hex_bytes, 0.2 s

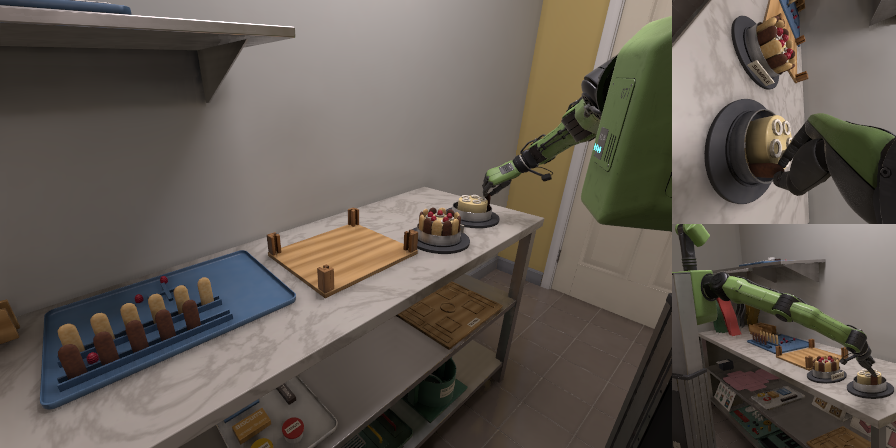R 556 408 1213, -8 82 56, -99 0 -13, 1, tips 15 36 124, 16 59 125, 7 45 63, -10 43 56. Base. Camera 1323, -1 39 92, 100 3 0

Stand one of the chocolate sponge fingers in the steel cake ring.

800800800800800800F607FE7F38017FB810801800800800800800800800800800
